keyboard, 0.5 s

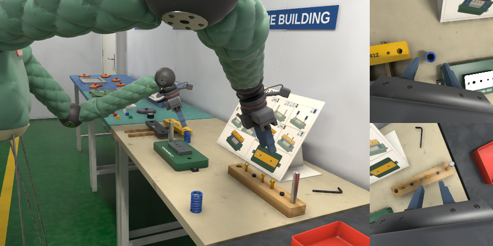R 241 284 846, 39 91 10, 24 1 -97, 38. L 7 362 1357, 40 92 2, 7 0 -100, 58. Base. Camera 1315, 1 26 97, 100 -4 0

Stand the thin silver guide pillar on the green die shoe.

R> d44 f13 s50 e5
